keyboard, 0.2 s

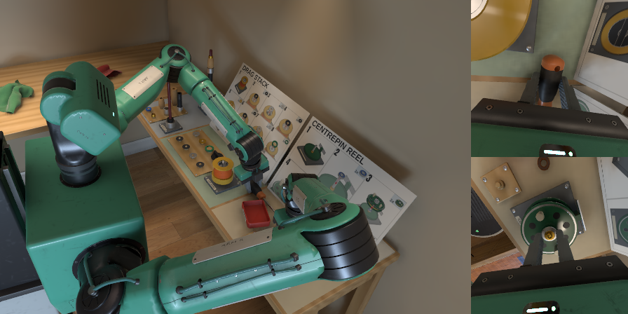R 211 862 697, 1 100 0, 95 -1 31, 23. L 123 929 983, 17 97 17, 84 -23 50, 33. Base. Camera 949, 4 63 77, 100 -6 0

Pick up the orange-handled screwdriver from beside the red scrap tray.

R> d1 w1 L> x10
